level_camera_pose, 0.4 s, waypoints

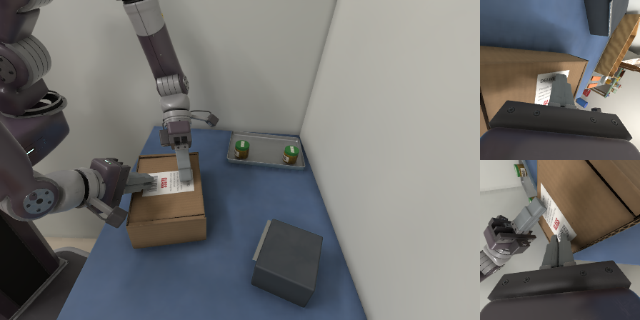R -184 402 406, 46 53 71, -28 85 -45, 6. L -96 403 431, 22 71 -67, 16 -70 -69, 0. Base. Camera 497, 5 62 78, 100 -8 0
R454601351546553571472585455006 L476601358522571433516430431000 B500500500

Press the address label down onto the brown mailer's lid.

R453599351545554571471584455008 L476599358521572434517430430001
